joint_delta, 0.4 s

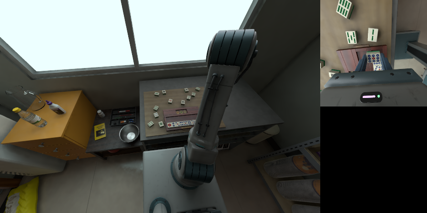R joints 15 29 -23 130 26 26 30, 371 -216 74, 1 1 -100, -100 0 -1, 39. Torso joints 531. Base. Camera -3 142 734, 61 -7 -79, -11 -99 0

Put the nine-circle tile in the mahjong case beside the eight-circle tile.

R517498521528511469470490 B500500500
